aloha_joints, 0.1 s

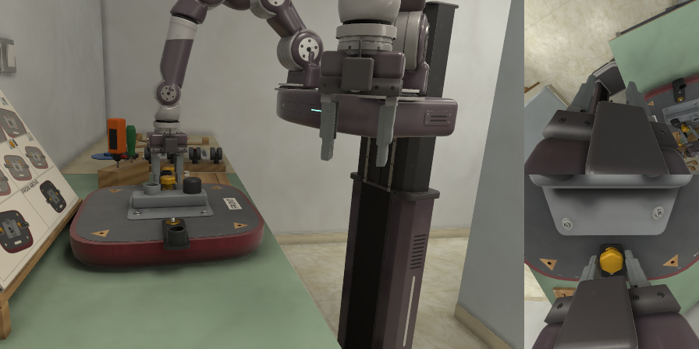R joints 3 38 39 89 0 14 -95, 424 -209 896, 0 0 -100, 100 4 0, 47. L joints 42 15 16 119 0 29 3, 298 404 1073, 0 1 -100, 70 -71 0, 58. Torso joints 822. Base. Camera 606 806 1156, -40 -89 -23, -92 40 4
[0.736, 0.266, 0.287, 2.073, -0.006, 0.510, 0.051, 0.61, 0.055, 0.667, 0.672, 1.549, -0.007, 0.249, -1.663, 0.50, 0.822, 0.000, 0.000, 0.000]

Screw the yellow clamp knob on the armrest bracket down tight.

[0.736, 0.266, 0.287, 2.074, -0.006, 0.510, 0.051, 0.61, 0.056, 0.673, 0.667, 1.551, -0.003, 0.247, -2.191, 0.50, 0.822, 0.000, 0.000, 0.000]
